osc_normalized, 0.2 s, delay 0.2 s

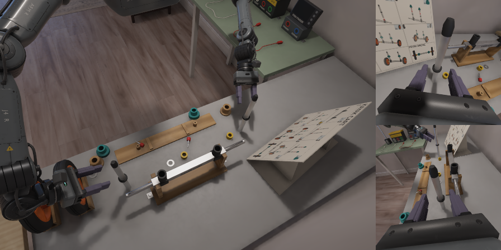R 550 -392 208, -7 86 -50, 100 9 0, 52. L 487 236 166, 79 -36 -50, -42 -91 0, 52. Base. Camera 866 -291 885, -45 29 -84, 48 88 4

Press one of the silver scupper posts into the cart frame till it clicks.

[-0.010, 0.104, -0.053, 0.003, 0.013, 0.000, -0.11, 0.087, -0.041, -0.055, 0.000, 0.000, 0.000, -0.10, 0.000, 0.000, 0.000]
